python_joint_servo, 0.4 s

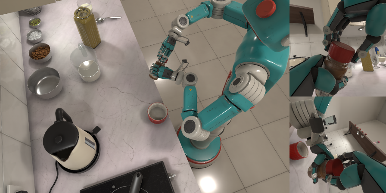R joints 79 31 -83 93 -44 31 99, 352 70 1100, 22 61 -76, -23 79 57, 32, tips 11 11 82, 13 53 83, 3 54 83, -8 46 80, -18 48 72. L joints 31 44 -63 125 -45 -71 127, 380 91 1060, 82 -36 -44, -57 -56 -60, 15, tips 10 -15 80, 15 -40 80, 3 -41 80, -8 -45 79, -18 -51 72. Torso joints 461. Camera 182 581 1807, 21 -40 -89, -90 -44 -1
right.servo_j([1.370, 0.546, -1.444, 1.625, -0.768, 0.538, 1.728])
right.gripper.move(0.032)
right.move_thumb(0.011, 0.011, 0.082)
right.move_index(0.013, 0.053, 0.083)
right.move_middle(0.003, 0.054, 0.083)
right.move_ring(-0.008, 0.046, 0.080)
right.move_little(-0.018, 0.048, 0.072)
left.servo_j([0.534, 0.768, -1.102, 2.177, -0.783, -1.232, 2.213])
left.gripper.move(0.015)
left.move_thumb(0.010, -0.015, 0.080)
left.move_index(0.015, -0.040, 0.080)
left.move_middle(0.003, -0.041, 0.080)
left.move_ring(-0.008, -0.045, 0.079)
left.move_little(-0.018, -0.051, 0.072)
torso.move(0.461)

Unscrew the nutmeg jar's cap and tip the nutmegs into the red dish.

right.servo_j([1.477, 0.235, -1.349, 1.100, -0.819, 1.338, 1.036])
right.gripper.move(0.017)
right.move_thumb(0.011, 0.032, 0.076)
right.move_index(0.012, 0.039, 0.080)
right.move_middle(0.003, 0.047, 0.081)
right.move_ring(-0.007, 0.046, 0.080)
left.servo_j([0.534, 0.769, -1.101, 2.182, -0.779, -1.237, 2.208])
left.gripper.move(0.001)
left.move_thumb(0.014, -0.052, 0.061)
left.move_index(0.014, -0.024, 0.074)
left.move_middle(0.004, -0.036, 0.078)
left.move_ring(-0.007, -0.040, 0.077)
left.move_little(-0.019, -0.046, 0.072)
